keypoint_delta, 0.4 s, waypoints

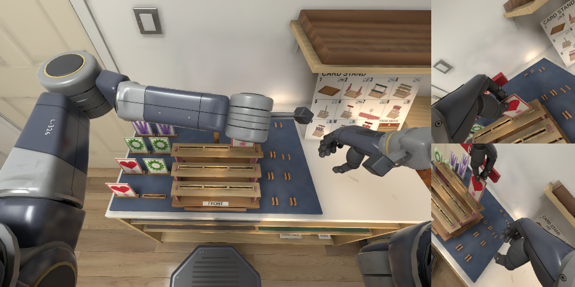R 291 404 234, 0 100 -1, -29 1 96, 32, tips 15 23 124, 21 70 126, 4 70 125, -12 71 122, -27 73 109. L 83 397 339, 7 99 14, -1 14 -99, 0, tips 14 -40 124, 23 -52 126, 7 -52 126, -10 -43 56, -22 -42 51. Base. Head 0 54. Camera 684, 0 81 58, 100 0 0

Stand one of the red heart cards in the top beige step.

R500500500501501496499501504t500501500m500500500l500500500 L502510499496501501496501501t501481492i498510496m499509495r500500500l500500500
